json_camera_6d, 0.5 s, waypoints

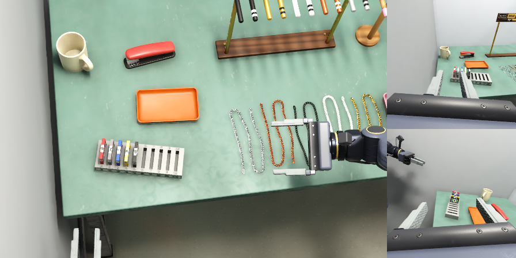R 194 44 1486, -100 4 9, -3 -99 12, 100. L -233 231 1398, -6 -83 56, 99 2 13, 34. Camera 1624, 5 -38 -92
{"right": {"position": [0.194, 0.044, 1.486], "rotation": [-0.089, -0.115, -0.989, -0.025, -0.993, 0.117], "gripper": 0.100}, "left": {"position": [-0.233, 0.231, 1.398], "rotation": [0.124, -0.560, -0.819, 0.991, 0.022, 0.134], "gripper": 0.034}}

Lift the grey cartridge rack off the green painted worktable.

{"right": {"position": [0.028, 0.050, 1.577], "rotation": [-0.334, -0.302, -0.893, 0.039, -0.951, 0.307], "gripper": 0.100}, "left": {"position": [-0.194, 0.157, 1.517], "rotation": [0.087, -0.872, -0.482, 0.996, 0.084, 0.028], "gripper": 0.011}}
